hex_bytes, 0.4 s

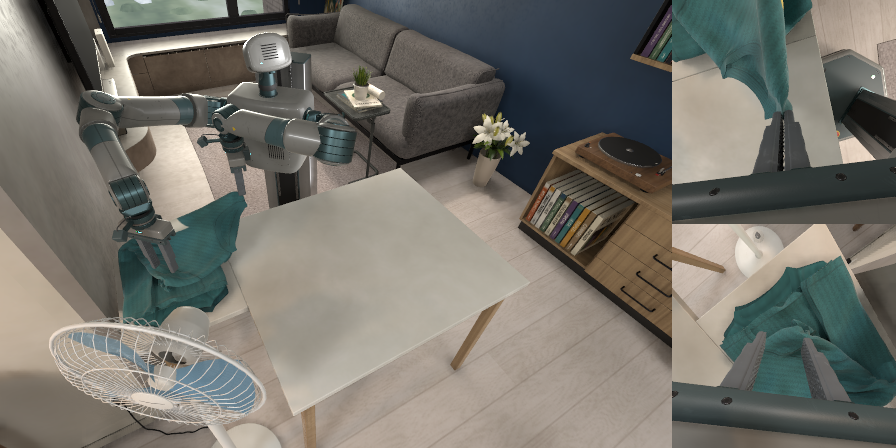R -470 800 637, 3 100 -5, -96 4 27, 50. L -295 747 921, -1 100 0, -35 0 94, 3. Base. Camera 968, 2 70 72, 100 -3 0

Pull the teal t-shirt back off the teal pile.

7B076182F7F77F06B19C67798DC7FE8108126DBFBF800800800
